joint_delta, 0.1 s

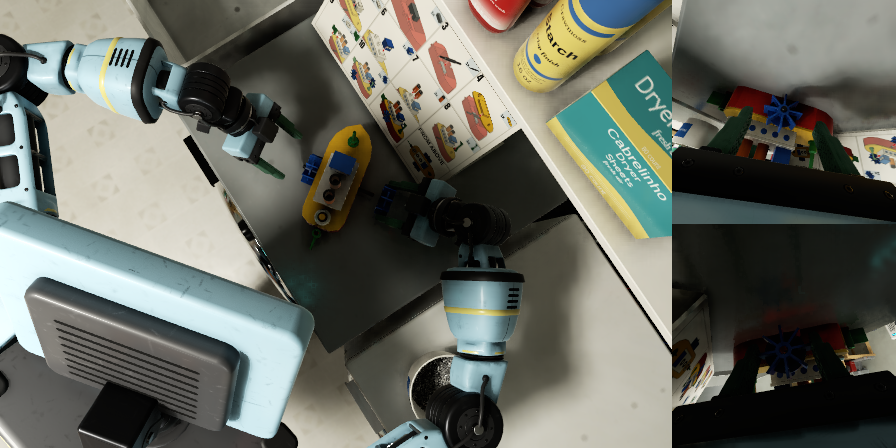R joints 108 20 -83 66 -57 75 104, 563 -11 47, -29 64 -71, -91 -42 0, 59. L joints 114 65 -88 119 -79 53 165, 481 186 79, 19 -59 -78, 91 41 -10, 74. Torso joints 382. Base. Camera 405 -33 1069, 5 6 -100, 73 -69 0

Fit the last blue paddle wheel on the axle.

R509501484500515493495489 B500500500
